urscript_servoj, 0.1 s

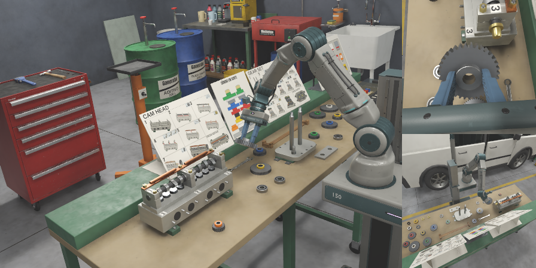R joints 80 33 -22 105 53 64 46, 128 -494 193, 57 1 -82, 2 -100 0, 38. Torso joints 571. Base. Camera 1338 501 906, -63 -67 -40, -69 71 -9
servoj([1.3919, 0.5819, -0.3878, 1.8341, 0.9234, 1.1214, 0.8094])
rq_move(166)
set_torso([0.571])
set_base([0.000, 0.000, 0.0000])

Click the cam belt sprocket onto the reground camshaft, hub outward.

servoj([1.5697, 0.7379, -0.2587, 1.7601, 1.1376, 1.3040, 0.6198])
rq_move(188)
set_base([0.000, 0.000, -0.0005])
